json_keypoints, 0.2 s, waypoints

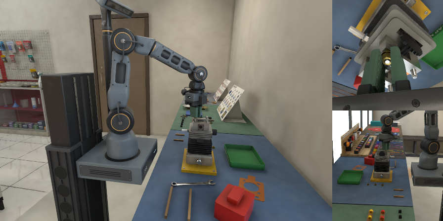R 380 119 229, 0 -2 -100, 65 76 -1, 12. Base. Camera 382 -715 456, -16 96 -25, 99 17 1
{"arm": {"points": [379.2, 121.3, 348.6, 369.3, 107.2, 228.8, 390.3, 131.5, 228.5]}, "base": [0.0, 0.0, 0.000]}

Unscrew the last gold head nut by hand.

{"arm": {"points": [379.5, 121.6, 349.1, 377.5, 110.5, 229.2, 381.7, 130.2, 229.0]}}
